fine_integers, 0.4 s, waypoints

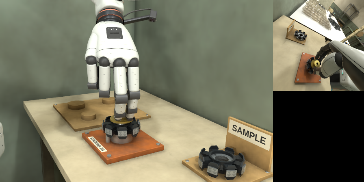R 438 194 88, -1 1 -100, 3 -100 -1, 35, tips 21 38 176, 34 95 178, 9 94 178, -14 57 93, -31 56 84. Camera 374 -414 290, 15 95 -26, 99 -15 2
43774,19387,8833,-31352,-464,156,3529,2148,3808,17624,3399,9498,17785,923,9436,17773,-1409,5703,9345,-3066,5565,8429

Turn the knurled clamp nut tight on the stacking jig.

43569,19395,8872,-28362,-13489,83,3550,2075,3839,17629,3401,9468,17770,919,9343,17762,-1413,5729,9318,-2997,5580,8357
